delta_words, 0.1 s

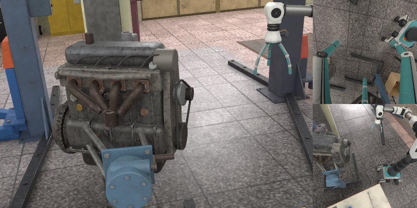R 541 628 1807, 0 100 0, -14 0 -99, 175, tips 0 -96 200, 83 48 200, -83 48 200. Camera 1606, -3 40 92, 100 7 0

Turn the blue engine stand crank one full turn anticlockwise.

R down 34 tipaway 0
